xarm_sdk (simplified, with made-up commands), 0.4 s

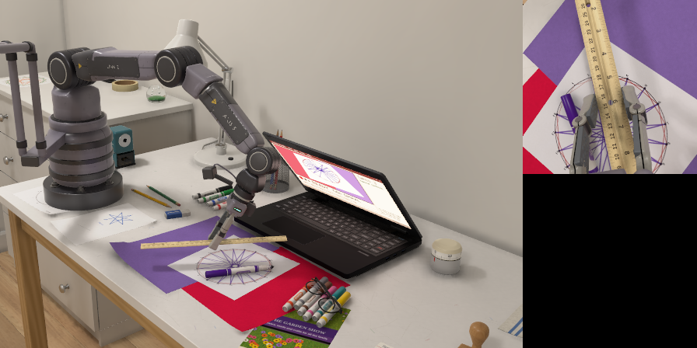R 393 -337 808, -50 -9 -86, -18 98 0, 27. Camera 556 -1588 1432, -5 93 -35, 100 6 2
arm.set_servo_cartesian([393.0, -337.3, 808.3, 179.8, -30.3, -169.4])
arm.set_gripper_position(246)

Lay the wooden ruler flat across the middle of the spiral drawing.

arm.set_servo_cartesian([419.0, -341.9, 785.5, 180.0, -29.9, -174.7])
arm.set_gripper_position(225)
